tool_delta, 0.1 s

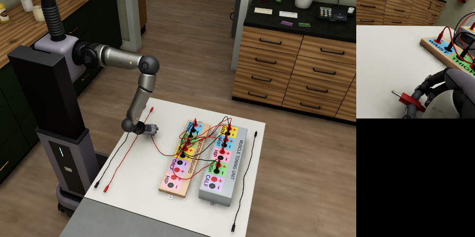R -135 1169 1112, -6 88 46, 99 1 11, 1, tips 14 29 90, 16 47 91, 5 38 53, -8 34 48. Base. Camera 1185, 0 69 72, 100 -1 0

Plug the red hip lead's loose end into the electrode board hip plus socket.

R497500454501491501499t501511495i501489494m500500500r500500500 B500500500
